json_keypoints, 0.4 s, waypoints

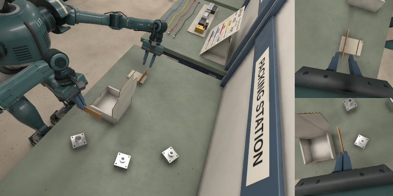R 470 -122 140, 35 1 -94, 0 -100 -1, 2. L 557 320 90, 0 -33 -94, -100 -2 0, 30. Base. Camera 803 -440 747, -16 62 -76, 89 43 16
{"right": {"points": [428.8, -123.3, 252.4, 470.2, -111.4, 139.9, 470.2, -133.1, 139.7]}, "left": {"points": [556.6, 360.4, 203.5, 531.9, 319.9, 90.5, 581.7, 320.7, 90.3]}, "base": [0.0, 0.0, 0.000]}

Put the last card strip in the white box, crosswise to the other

{"right": {"points": [428.8, -123.3, 252.4, 470.2, -112.3, 139.9, 470.2, -132.3, 139.7]}, "left": {"points": [555.8, 356.0, 194.5, 531.1, 315.3, 81.5, 580.8, 316.1, 81.3]}, "base": [-0.1, -0.2, 0.000]}
